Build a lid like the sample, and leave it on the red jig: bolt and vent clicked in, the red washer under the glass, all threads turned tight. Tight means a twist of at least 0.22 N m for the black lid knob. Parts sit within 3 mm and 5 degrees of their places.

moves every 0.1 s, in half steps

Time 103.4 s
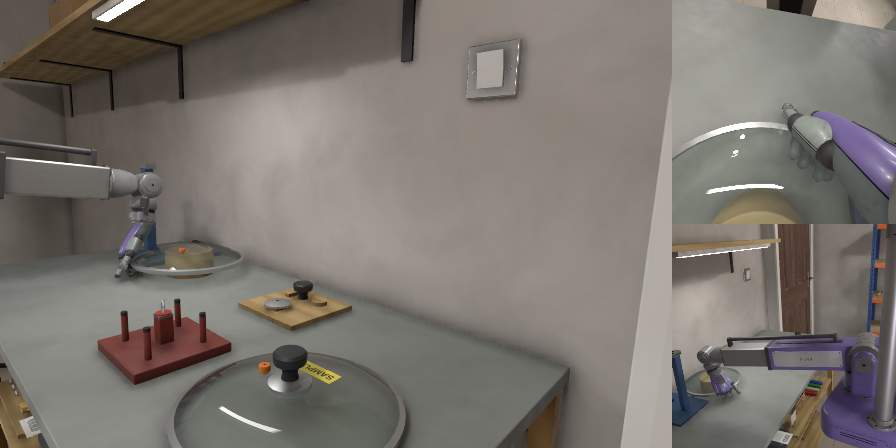C509 R384578509557582492421552469000t554600578i521541578m505540580r489533570l472541574e361520506

R500502497499502504500i500499494m500499493r500500495l500499498
R500502497i500499494m500499493r500500495l500499497
R501502499500500503500m500499493r500500495
R501502499501500504500i500499494m500499493r500500495l500499497
R501502499500502506500i501499494m500499493r500500495
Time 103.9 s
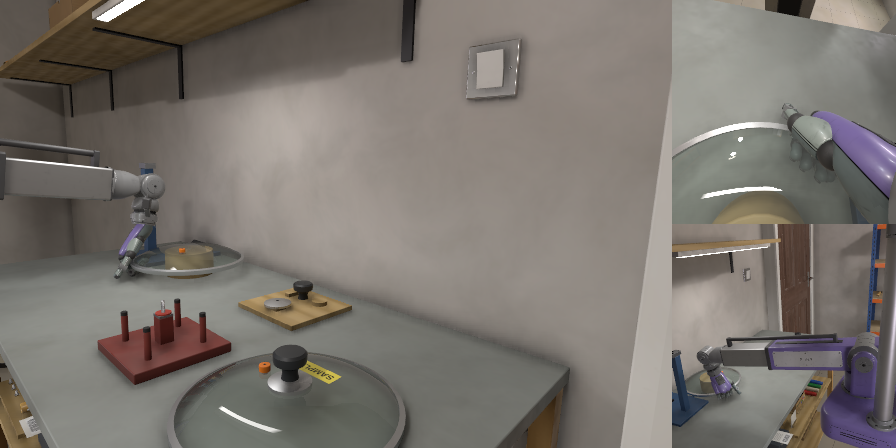C509 R384579508554584492419549469000t554600578i521539575m505536575r489531567l472540571e362521506

R500502497m500499493r500500495
R500500497499502504500i500499494m500500493r500500495l500499497
R500500497500502506500i500499494m500500493r500500495
Rm500500493r500500495
R500498497500500503500i500500494r499500495l500499497
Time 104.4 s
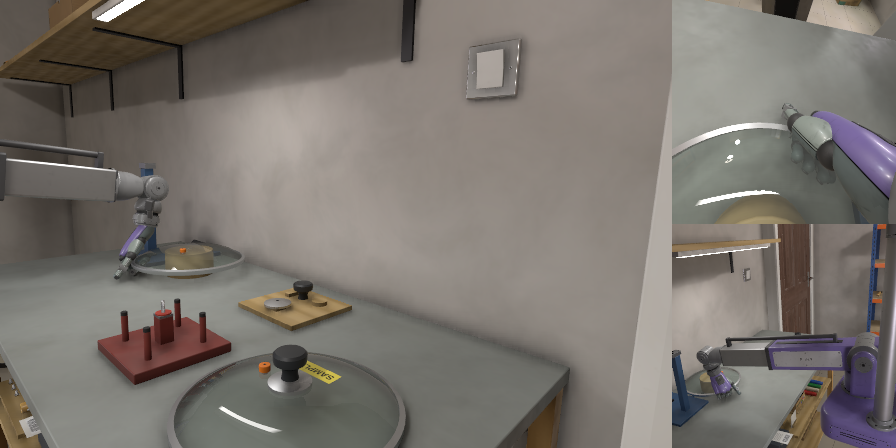C509 R384580508551586491417546470000t554600578i521536571m505533570r489529564l472538569e364522506

R499498499i500500494m500500493r499500495
Rm500500493r500501495
Ri501500494r500501495
Rt499500500i501500495m500500495r500500496l500500498
Ri500500497r500500497
Ri500500497l500500499
